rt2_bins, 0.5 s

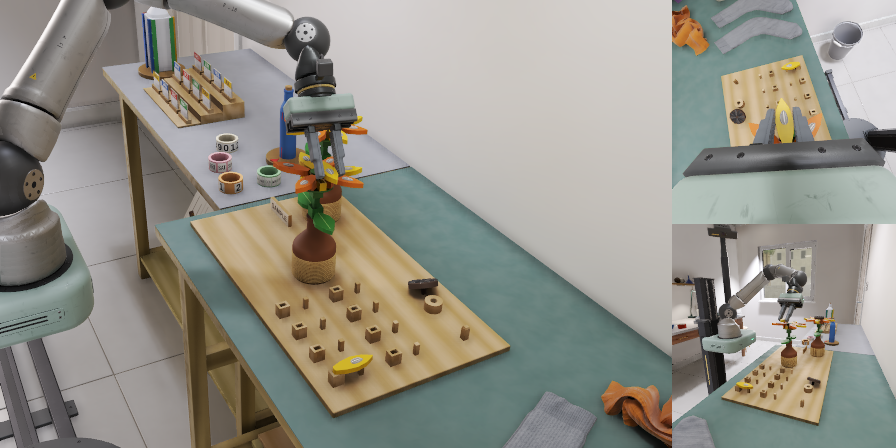R 509 -210 253, -12 -63 -76, -98 19 1, 24. Base. Camera -49 -1157 816, 44 73 -52, 87 -49 5

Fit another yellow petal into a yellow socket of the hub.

0 130 130 117 120 136 128 255 128 128 128
